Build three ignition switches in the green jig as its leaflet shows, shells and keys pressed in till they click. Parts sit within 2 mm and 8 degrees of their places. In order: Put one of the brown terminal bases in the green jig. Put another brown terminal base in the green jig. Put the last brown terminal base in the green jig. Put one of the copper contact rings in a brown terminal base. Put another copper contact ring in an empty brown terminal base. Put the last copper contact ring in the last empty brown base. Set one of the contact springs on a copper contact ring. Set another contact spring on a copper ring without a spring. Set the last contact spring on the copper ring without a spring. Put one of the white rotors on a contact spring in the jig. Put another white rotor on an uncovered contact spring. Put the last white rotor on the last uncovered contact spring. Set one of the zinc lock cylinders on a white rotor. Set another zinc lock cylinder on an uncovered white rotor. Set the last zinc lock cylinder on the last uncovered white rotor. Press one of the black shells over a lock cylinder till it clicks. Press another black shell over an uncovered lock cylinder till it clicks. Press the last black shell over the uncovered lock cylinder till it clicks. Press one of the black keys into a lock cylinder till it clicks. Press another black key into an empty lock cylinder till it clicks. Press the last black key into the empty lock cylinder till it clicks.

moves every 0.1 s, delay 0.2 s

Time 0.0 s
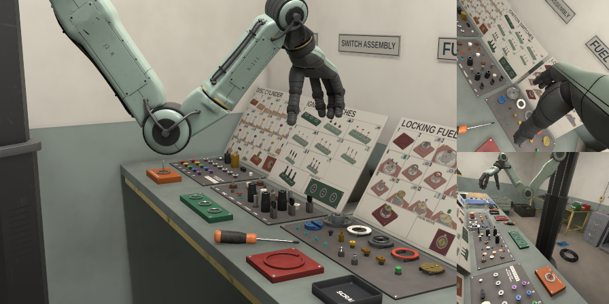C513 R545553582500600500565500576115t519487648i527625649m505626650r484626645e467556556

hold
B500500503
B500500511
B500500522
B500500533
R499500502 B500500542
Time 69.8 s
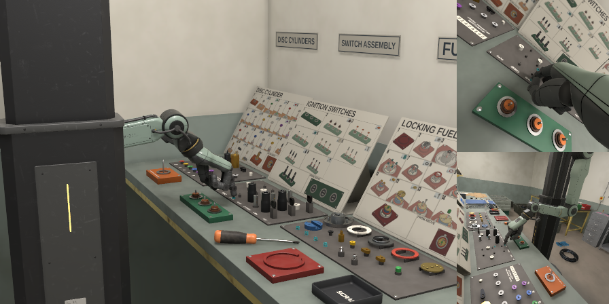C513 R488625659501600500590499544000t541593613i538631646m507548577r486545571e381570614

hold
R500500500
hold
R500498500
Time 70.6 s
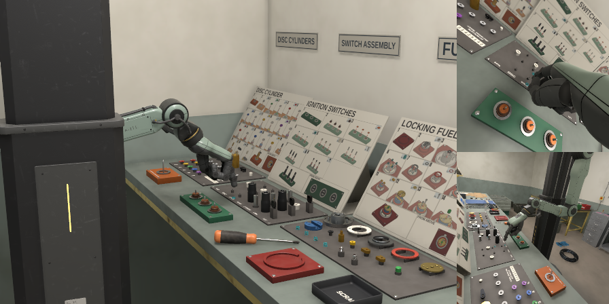C513 R488617659501600500590500543000t541593613i537632645m507548577r486545571e381570614

R514480503497517501500
R514486503497517502500
R514491503497517502500
R514493503497518501500
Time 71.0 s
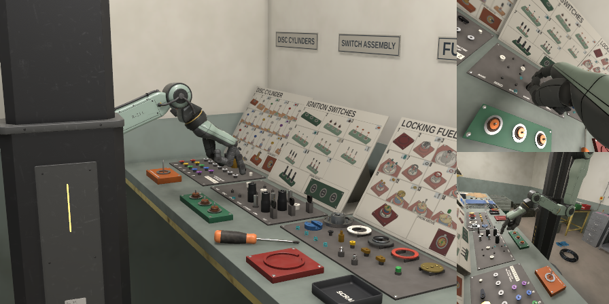C513 R493608660499600497597502523000t541593613i537632645m507548577r486545571e387571616

R514495503498518501500
R514497503498517501500
R514497503498517502500
R515498503498517502500
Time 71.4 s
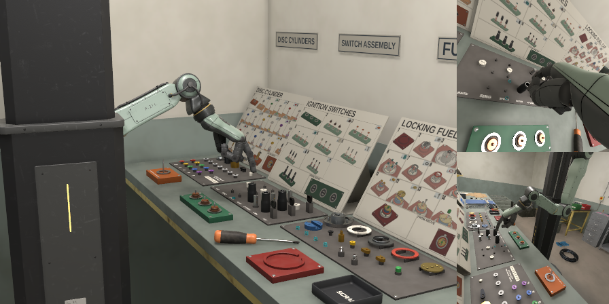C513 R499605661495600495600504496000t541593613i537632645m507548577r486545571e397571621

R515499503498517502500
R514499503498517502500
R514500503498516502500
R514501502498516502500
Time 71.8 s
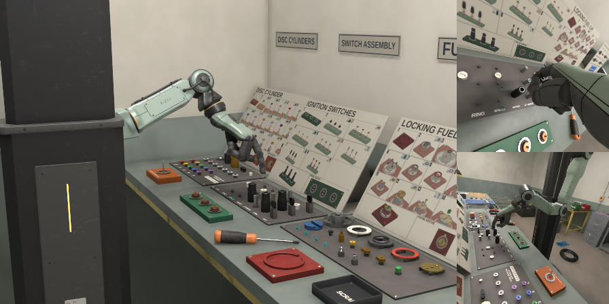C513 R504604662491599494596507473000t541593613i537632645m507548577r486545571e408569627

R514501502499517502500
R514501502499517502500
R514502502499517503500
R514502502499517503500
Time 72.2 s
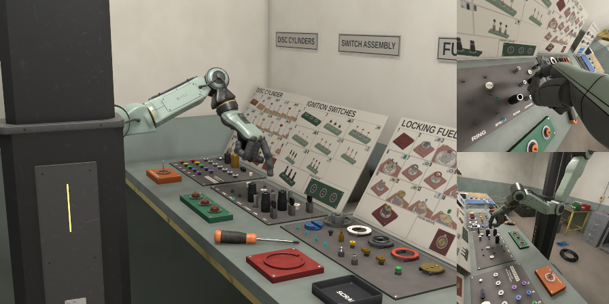C513 R510605663487599495585509448000t541593613i537632645m507548577r486545571e419566634

R515504502500517502500
R514506503500517502500
R514509502500517503500
R514513502500516502500
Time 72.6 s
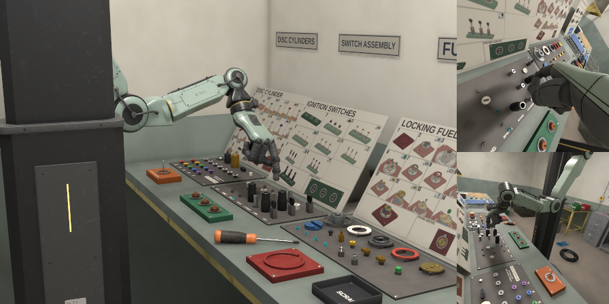C513 R517607664481598499566512425000t541593613i537632645m507548577r486545571e430560641

R510518501500512501500
R505521500500507501500
R501514500
hold
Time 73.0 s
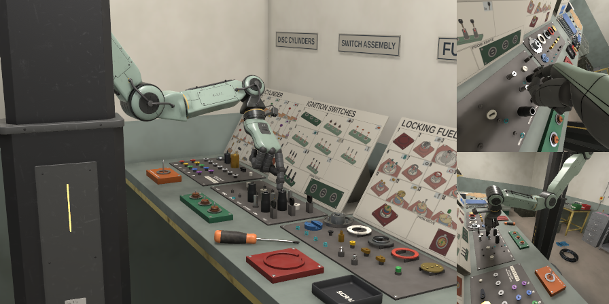C513 R522614665478597503548514413000t541593613i537632645m507548577r486545571e441554645

hold
hold
R501509500
R501518500
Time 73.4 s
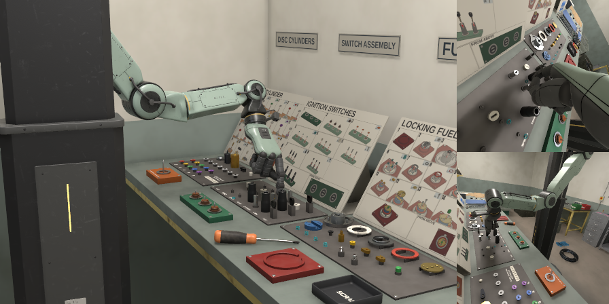C513 R522616665478597504547514413000t541593613i537632645m507548577r486545571e442553646

R500517500
R500511500
R500507500
R500504500
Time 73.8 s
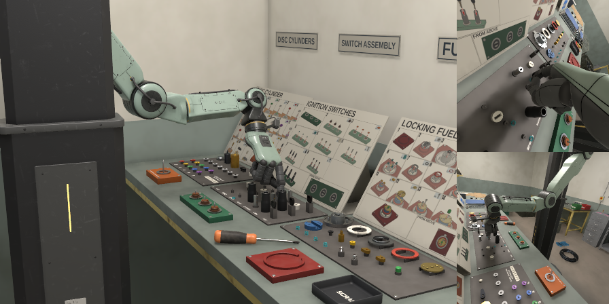C513 R523622665478597504547514413000t541593613i537632645m507548577r486545571e442552646

R503502501i501501499
R506501503
R509501504i501500499
R509501504i501499500
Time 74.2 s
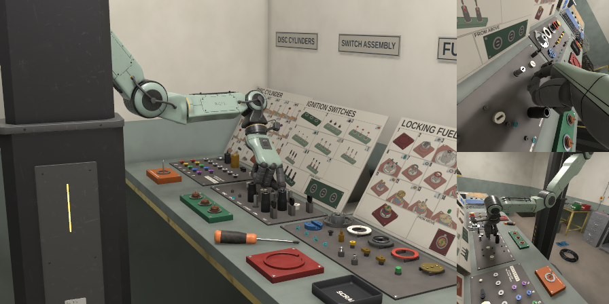C513 R523623666478598503547513413000t541593613i536632645m507548577r486545571e443552647

R508500504
R507501503i501498501
R505501502
R502500501
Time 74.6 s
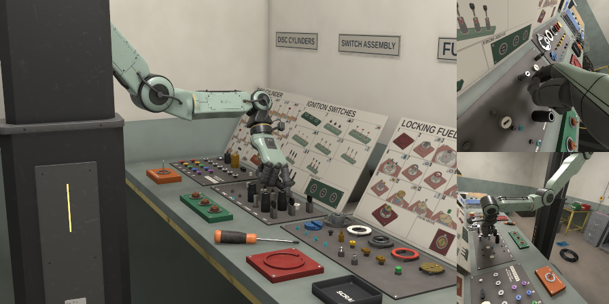C513 R527624668478598503547513413000t541593613i537632644m507548577r486545571e447548649

R500497501
R500493500
R500487500i500501500
R500483500
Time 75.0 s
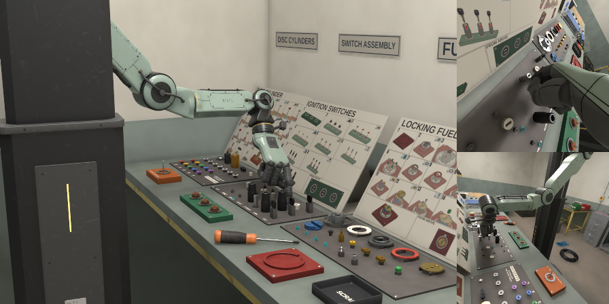C513 R528623668478598503547514413000t541593613i538631645m507548577r486545571e448547649

R499488500i499501500
hold
hold
hold
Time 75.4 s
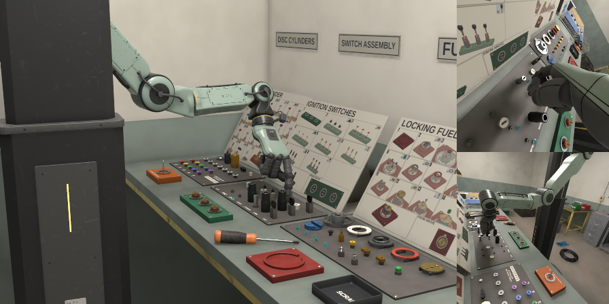C513 R528617668478598504547514413000t541593613i537632645m507548577r486545571e448548649

R500495500
R500490500
R500489500
R500490500
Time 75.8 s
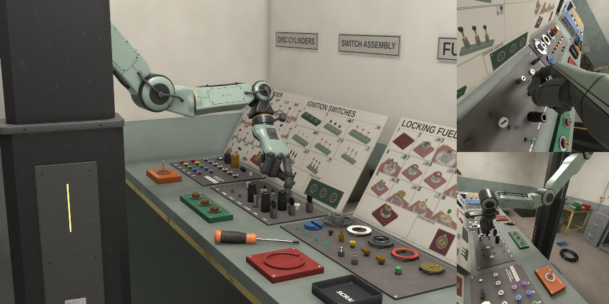C513 R528616668478598504547514413000t541593613i537632645m507548577r486545571e448548649

R500493500
hold
hold
hold
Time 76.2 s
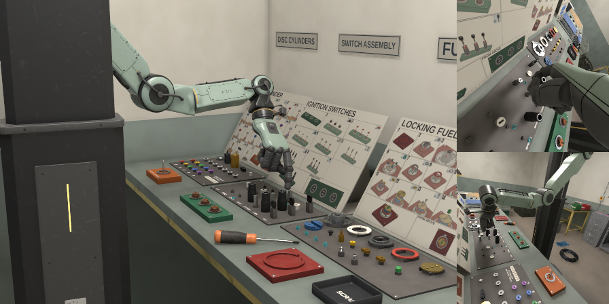C513 R528612668478598504547514413000t541593613i537632645m507548577r486545571e447548649

hold
Rt500492510i498499501m500500501
Rt497468528i492497502m500501504r500501501
Rt489424538i488495503m501501506r500502504
Rt484412526i490494503m501503510r500502507
Rt484431508i492495502m501502507r500502507
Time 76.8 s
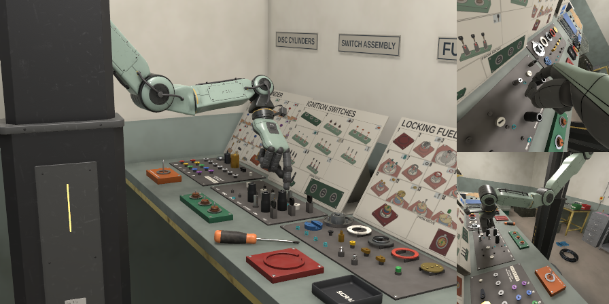C513 R528612668478597504547514413000t541584624i534631646m507548578r486545571e447548649

Rt487459495i494497500m500503506
Ri496499500
hold
hold
